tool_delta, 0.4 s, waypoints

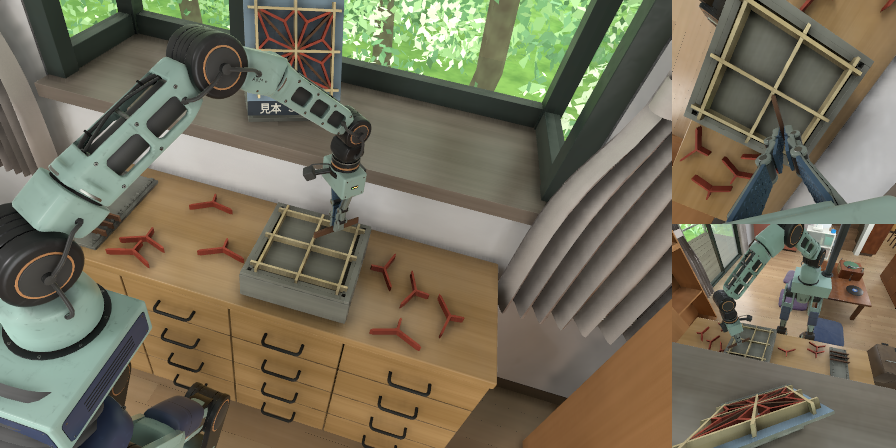R 95 783 817, 2 100 1, -50 0 87, 5. Base. Camera 934, 8 69 72, 99 -12 0

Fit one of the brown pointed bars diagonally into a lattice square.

R498501513500499499495 B500500500
